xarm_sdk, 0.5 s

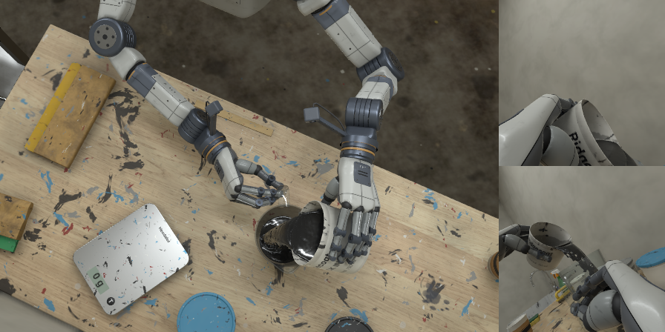R 460 315 163, -16 98 -15, 91 20 37, 2, tips 17 38 124, 22 57 127, 4 52 124, -11 44 118, -27 49 109. L 522 431 311, 83 -5 -55, -51 -45 -74, 96, tips 12 16 121, 22 -106 124, 3 -104 125, -13 -104 122, -28 -104 102. Camera 664 357 1269, -20 -10 -97, -42 91 -1
right.set_servo_cartesian([460.3, 315.0, 163.0, 112.3, -66.4, 168.4])
right.set_gripper_position(14)
right.move_thumb(17.5, 37.8, 123.6)
right.move_index(21.5, 56.5, 127.1)
right.move_middle(3.7, 52.3, 124.3)
right.move_ring(-10.6, 44.3, 118.3)
right.move_little(-27.3, 49.4, 109.4)
left.set_servo_cartesian([521.9, 431.0, 310.7, -126.7, -23.4, -76.9])
left.set_gripper_position(850)
left.move_thumb(12.2, 15.9, 121.3)
left.move_index(21.9, -106.0, 124.0)
left.move_middle(3.3, -103.6, 125.4)
left.move_ring(-12.6, -104.3, 122.5)
left.move_little(-28.1, -103.6, 102.4)

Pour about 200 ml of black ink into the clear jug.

right.set_servo_cartesian([458.7, 314.1, 165.0, 110.9, -65.6, 169.7])
right.set_gripper_position(0)
right.move_thumb(11.7, 76.0, 101.6)
right.move_index(17.4, 21.7, 108.1)
right.move_middle(4.1, 48.1, 122.3)
right.move_ring(-10.6, 42.6, 117.0)
right.move_little(-27.0, 50.1, 109.4)
left.set_servo_cartesian([520.3, 433.7, 305.4, -127.3, -34.6, -76.6])
left.set_gripper_position(805)
left.move_thumb(16.5, -41.3, 124.1)
left.move_index(19.9, -76.0, 129.0)
left.move_middle(4.2, -86.6, 125.3)
left.move_ring(-11.9, -100.2, 123.4)
left.move_little(-28.0, -104.4, 101.6)
